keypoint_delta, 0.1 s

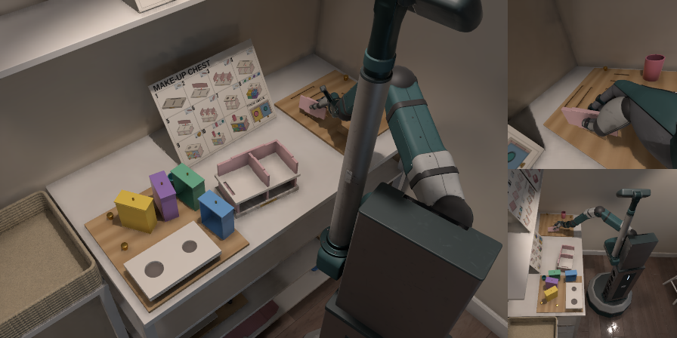R 220 1124 1379, -67 62 41, 61 15 78, 3, tips 15 37 124, 20 55 126, 4 55 126. Base. Camera 1980, 0 73 69, 100 0 0

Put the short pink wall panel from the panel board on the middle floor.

R497465501501501502495500495t501514495i500490496m500495497
